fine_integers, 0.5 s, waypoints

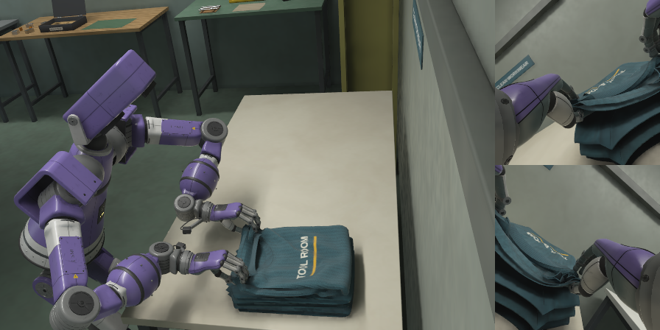R 505 -175 896, 67 -1 -74, 74 -1 67, 26, tips 15 26 124, 21 67 125, 4 67 125, -12 67 122. L 505 26 897, 67 -3 -74, -74 4 -67, 8, tips 16 -41 121, 21 -63 123, 4 -65 124, -12 -65 122. Base. Camera 831 -1202 1858, -21 84 -50, 98 17 -13
50464,-17486,89635,18083,17780,6791,2590,1506,2637,12412,2104,6721,12527,381,6733,12486,-1226,6674,12194,50546,2630,89660,-17476,18457,-7097,775,1643,-4136,12059,2095,-6286,12341,373,-6537,12422,-1217,-6486,12167,0,0,0

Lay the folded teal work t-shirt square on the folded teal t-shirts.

49183,-17443,89659,18554,18248,6240,1431,1583,3351,12308,2103,6300,12434,381,6426,12436,-1227,6080,12196,49273,2676,89693,-17958,18967,-6441,1374,1543,-3505,12344,2094,-6342,12443,374,-6419,12394,-1215,-6087,12168,3,14,1
